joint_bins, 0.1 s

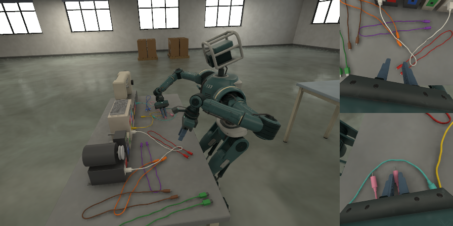R joints 94 57 -111 104 -53 59 -79, 402 -161 16, -20 58 -79, 94 33 0, 12. L joints 70 97 -50 130 -85 84 25, 358 370 169, 37 -6 -93, -18 -98 0, 33. Torso joints 343. Base. Camera 479 1109 672, -8 -89 -45, -99 11 -3

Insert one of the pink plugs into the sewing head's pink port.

129 128 128 128 128 129 129 0 128 128 128 128 128 128 128 76 128 128 128 128
